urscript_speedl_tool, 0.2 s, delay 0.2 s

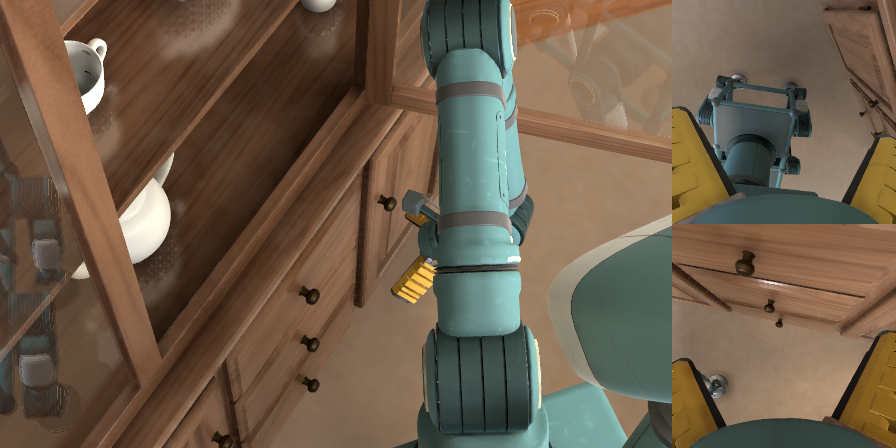R 121 1431 772, -61 79 12, 19 0 98, 87. L -173 1162 198, 0 100 0, -33 0 94, 87. Camera 2094, 1 87 50, 100 -1 0

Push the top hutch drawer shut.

halt
